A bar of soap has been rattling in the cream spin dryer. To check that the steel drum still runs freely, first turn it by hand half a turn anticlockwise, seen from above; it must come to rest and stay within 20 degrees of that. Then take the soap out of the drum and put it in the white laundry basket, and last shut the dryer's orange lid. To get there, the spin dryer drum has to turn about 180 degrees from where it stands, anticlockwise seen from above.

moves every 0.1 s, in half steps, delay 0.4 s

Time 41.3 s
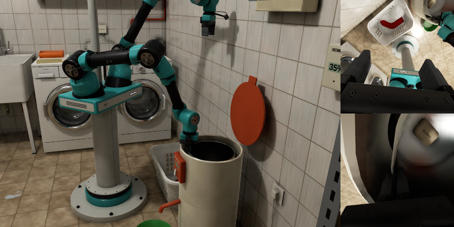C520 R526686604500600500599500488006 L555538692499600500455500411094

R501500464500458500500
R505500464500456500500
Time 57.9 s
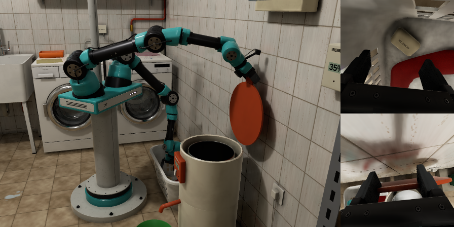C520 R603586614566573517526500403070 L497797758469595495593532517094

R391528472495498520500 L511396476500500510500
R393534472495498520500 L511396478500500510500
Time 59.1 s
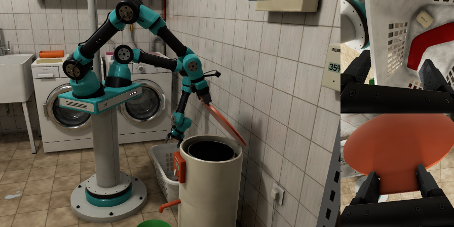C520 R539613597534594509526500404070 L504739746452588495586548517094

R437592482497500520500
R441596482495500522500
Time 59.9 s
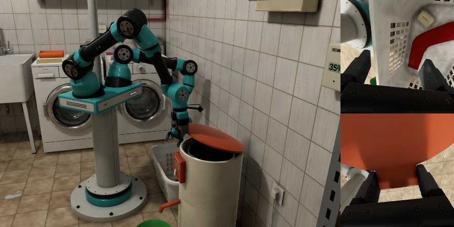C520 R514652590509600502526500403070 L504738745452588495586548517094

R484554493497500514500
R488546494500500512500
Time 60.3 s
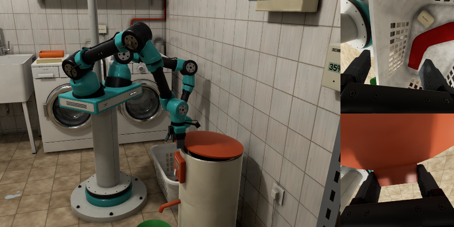C520 R510669589500600499526500403070 L504738746452588495586548517094

R492538496498500508500
R494538496498500506524
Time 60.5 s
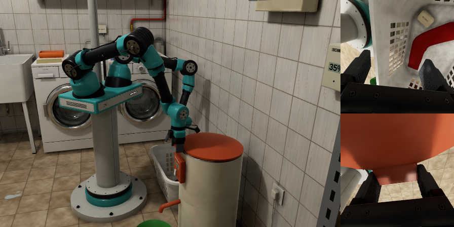C520 R509674589496600500526501403070 L504738745452588495586548517094

R496534496496500506500
hold
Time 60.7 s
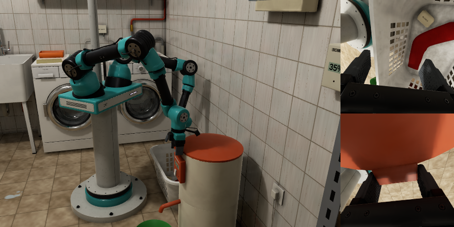C520 R509676589494600499526501403070 L504738745452588495586548517094

R502500498 L500500500
hold
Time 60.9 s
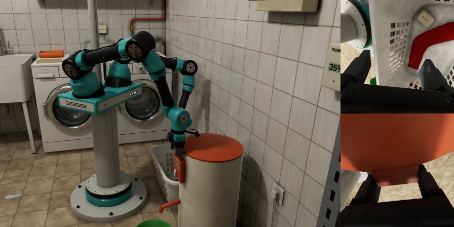C520 R508678589493600499526501403074 L504738745452588495586548517094

hold
R502488500
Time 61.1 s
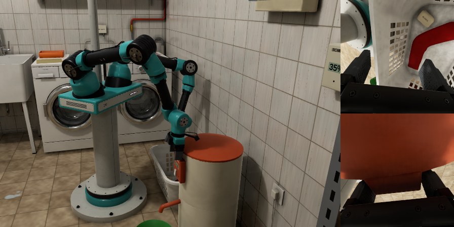C520 R508681588492600498526500404092 L504738745452588495586548517094

R504462500
R506434500
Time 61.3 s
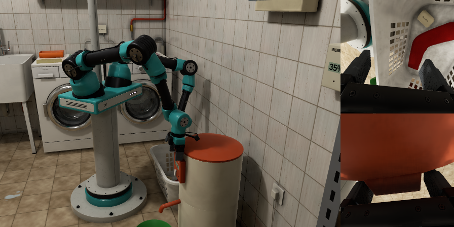C520 R508681588491600498526500404094 L504738745452588495586548517094

R506412502
R508402502
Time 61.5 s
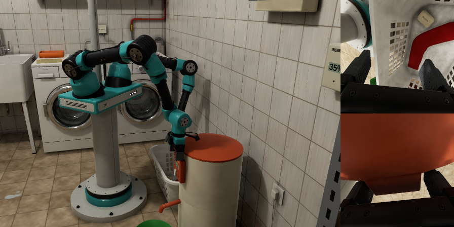C520 R508680588491600498526500404094 L504738745452588495586548517094

R506402502
R504412502
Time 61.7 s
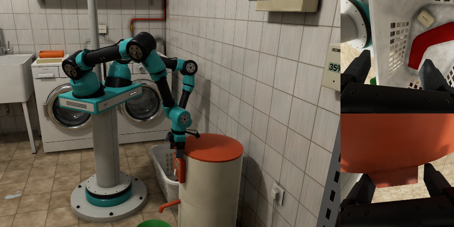C520 R509673588492600498526500403094 L504738745452588495586548517094

R502432500
R502454500
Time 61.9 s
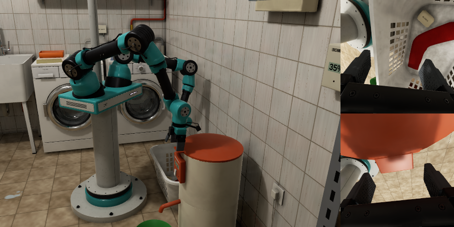C520 R510662589492600498526500404094 L504738745452588495586548517094

R502478500
hold
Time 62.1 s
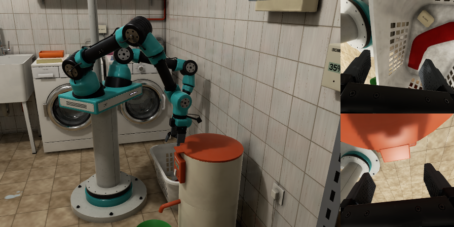C520 R510652589492600498526500404094 L504738745452588495586548517094

hold
hold
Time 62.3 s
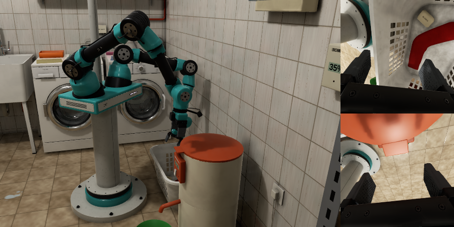C520 R510647589491600498526500403094 L504738745452588495586548517094

hold
hold
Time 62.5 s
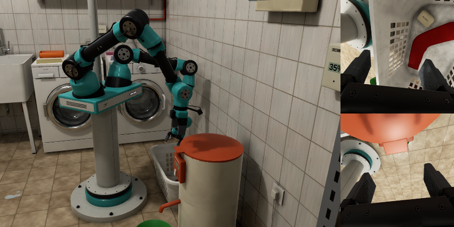C520 R510646589491600498526500404094 L504738745452588495586548517094

hold
hold
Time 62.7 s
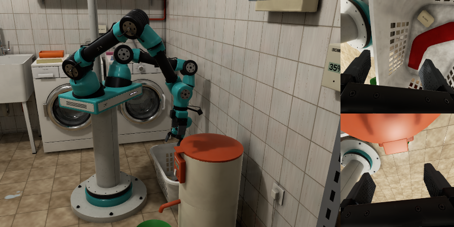C520 R510646589491600498526500404094 L504738745452588495586548517094

hold
hold
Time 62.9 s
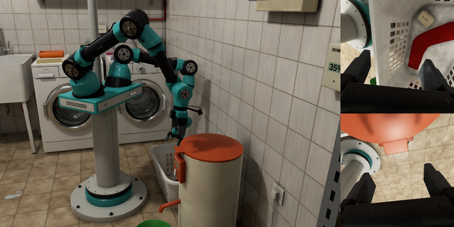C520 R510646589491600498526500403094 L504738745452588495586548517094

hold
hold
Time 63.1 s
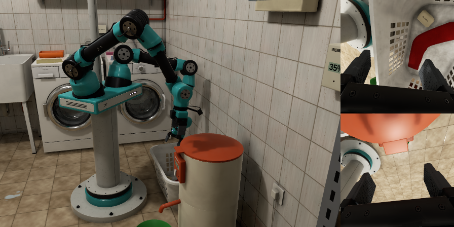C520 R510646589491600498526500403094 L504738745452588495586548517094

done
